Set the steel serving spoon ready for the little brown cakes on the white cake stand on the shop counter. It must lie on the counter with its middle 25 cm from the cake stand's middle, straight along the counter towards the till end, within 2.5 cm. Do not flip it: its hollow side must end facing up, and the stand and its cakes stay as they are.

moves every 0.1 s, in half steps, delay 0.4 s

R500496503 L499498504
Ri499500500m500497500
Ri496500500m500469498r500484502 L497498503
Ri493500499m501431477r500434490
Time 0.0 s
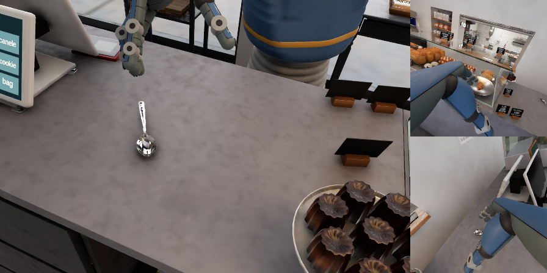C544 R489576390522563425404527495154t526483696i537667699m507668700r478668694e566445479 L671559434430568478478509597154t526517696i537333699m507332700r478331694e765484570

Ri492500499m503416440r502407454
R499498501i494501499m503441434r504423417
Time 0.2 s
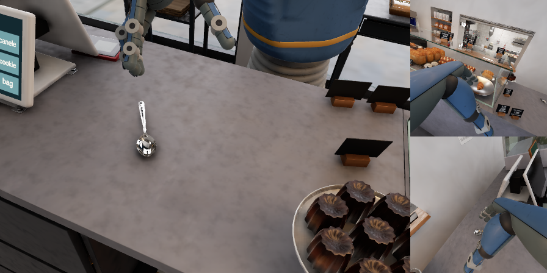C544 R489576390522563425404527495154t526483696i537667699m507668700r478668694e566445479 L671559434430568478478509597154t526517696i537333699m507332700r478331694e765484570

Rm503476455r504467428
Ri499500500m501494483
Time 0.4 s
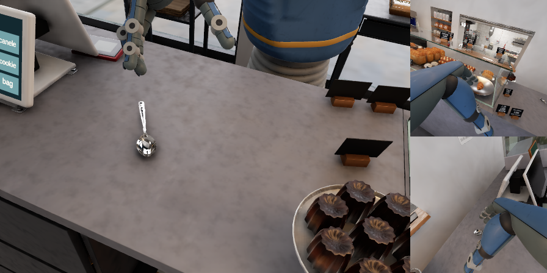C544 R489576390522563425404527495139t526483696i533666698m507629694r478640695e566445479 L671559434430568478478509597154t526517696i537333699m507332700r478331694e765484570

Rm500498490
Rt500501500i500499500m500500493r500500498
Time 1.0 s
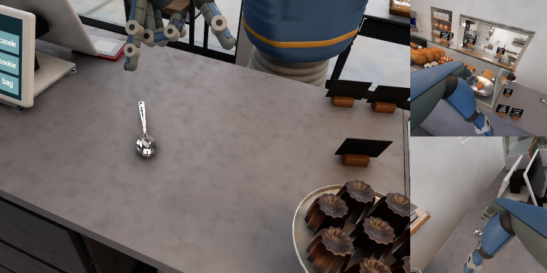C544 R489576390522563425404527495110t527482696i527667698m510570621r482565607e566445479 L671559434430568478478509597154t526517696i537333699m507332700r478331694e765484570

R490514493511498506500i500489500
R486518491513498507500i500487500
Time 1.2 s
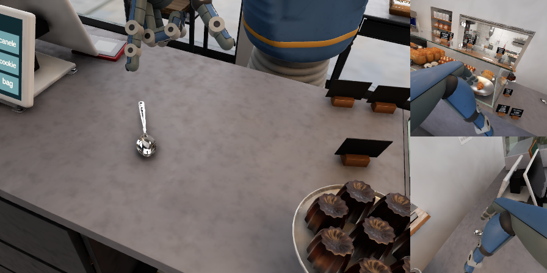C544 R489576390522563425404527495103t526487697i527662699m511570620r482565607e566445479 L671559434430568478478509597154t526517696i537333699m507332700r478331694e765484570

R486520491514498509500t500504498i500487500
R484522493517500509500t500510500i500488500
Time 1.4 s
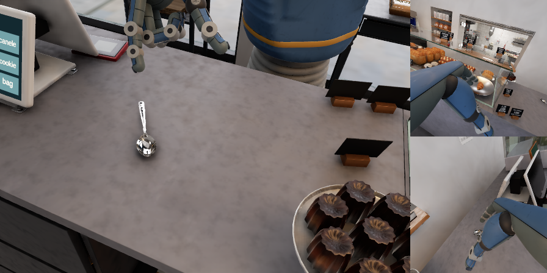C544 R489577390521565427403526495088t526496698i526649700m511570620r482565607e566446478 L671559434430568478478509597154t526517696i537333699m507332700r478331694e765484570

R484520493518498510500t500512500i500487499
R483518494518498510500t500512500i501488493
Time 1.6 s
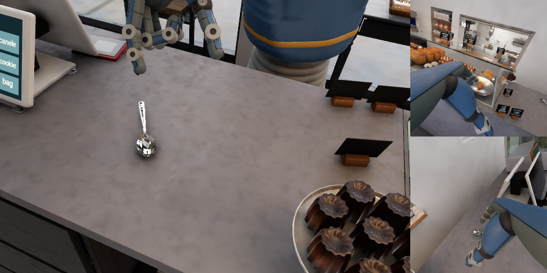C544 R488578389521567429403524495082t527499699i526643700m511570620r482565607e566446478 L671559434430568478478509597154t526517696i537333699m507332700r478331694e765484570

R482518496516498510500t500511500i502488486
R482518496516498510500t500511500i504489481
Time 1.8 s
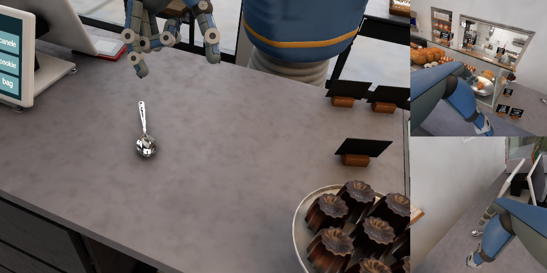C544 R486580388519571432403522495075t527502698i526634699m511570620r482565607e565447476 L671559434430568478478509597154t526517696i537333699m507332700r478331694e765484570

R483518494516498510500t500511500i502497491
R484518496516498510500t500510495i501498494
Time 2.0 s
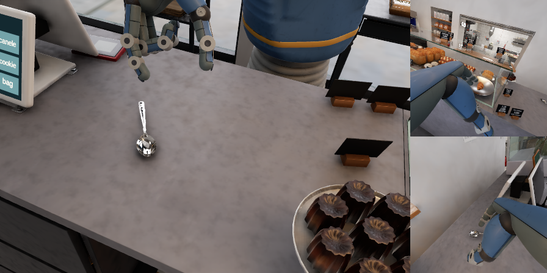C544 R485583388518575436402520496062t527509698i527625699m511570620r482565607e565448475 L671559434430568478478509597154t526517696i537333699m507332700r478331694e765484570

R483518497516500510500t501511489
R482520499517500511500t502511483
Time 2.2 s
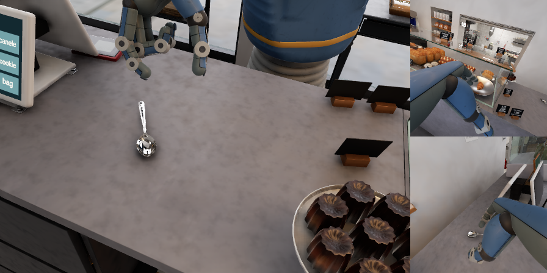C544 R484585387516578440402518496051t527517698i528616688m511570620r482565607e565449474 L671559434430568478478509597154t526517696i537333699m507332700r478331694e765484570

R482520499517498511500t502510487i500499499m500500499
R483522497517498509500t501508500i501494498m500500497r500500497
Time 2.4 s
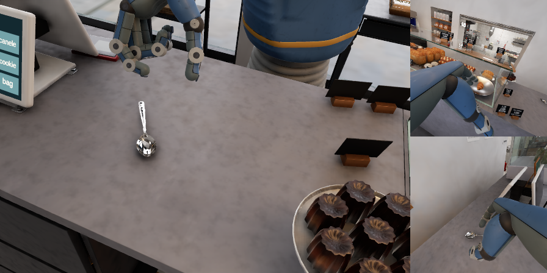C544 R482587387515581444401515496042t527524698i530613681m511570620r482565607e564450472 L671559434430568478478509597154t526517696i537333699m507332700r478331694e765484570

R483522497517498509500t499497506i500499500m500500499r499500500
R482526496517498509500t500499498i500501501m500500501r500500501
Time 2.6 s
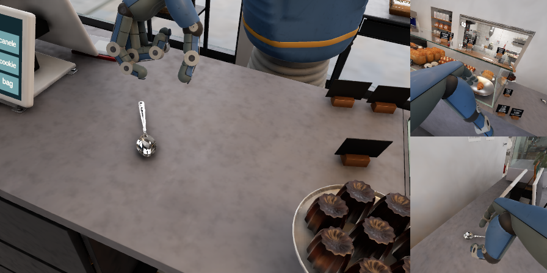C544 R480589387512585448401512497031t528534687i530612679m511570620r482565607e565452470 L671559434430568478478509597154t526517696i537333699m507332700r478331694e765484570

R482528496516498510500t500501493i500501500m500500501r500500501
R483530494516498510500t501500493i500502500m500500501
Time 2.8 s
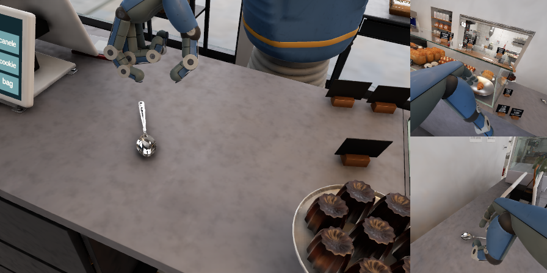C544 R479591386510588453401509497025t529539682i531610678m511570619r482565606e564453468 L671559434430568478478509597154t526517696i537333699m507332700r478331694e765484570

R483536494516498510500t500499497
R484542496516498510500t500500498
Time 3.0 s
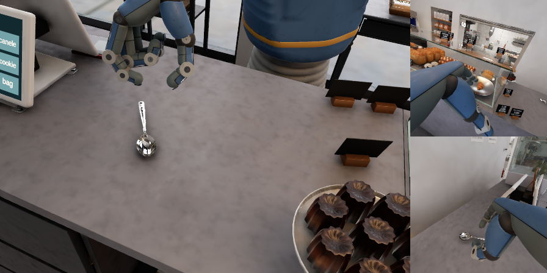C544 R478593386509590456400508497027t529537687i531609678m511570618r481565606e564454467 L671559434430568478478509597154t526517696i537333699m507332700r478331694e765484570

R487544493511498508500t500501498 L499498504
R490542493508500506500
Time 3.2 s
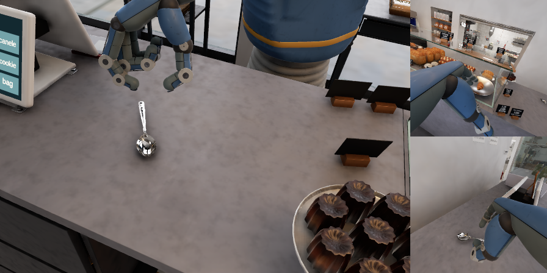C544 R476596386507592461400506497025t529539680i531610678m511570619r482565607e563455465 L671559434430568478478509597154t526517696i537333699m507332700r478331694e765484570

R494534492504500504500
R497528494t500500499
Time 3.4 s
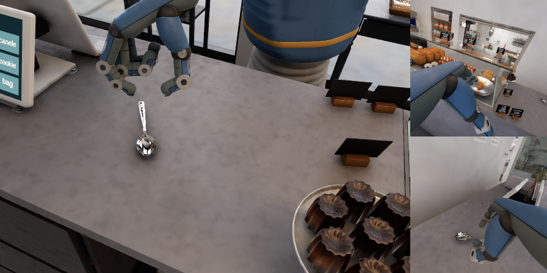C544 R474599385504594465400503496028t529537678i531612678m511570620r482565606e563458462 L671559434430568478478509597154t526517696i537333699m507332700r478331694e765484570

R499520496
R500512497
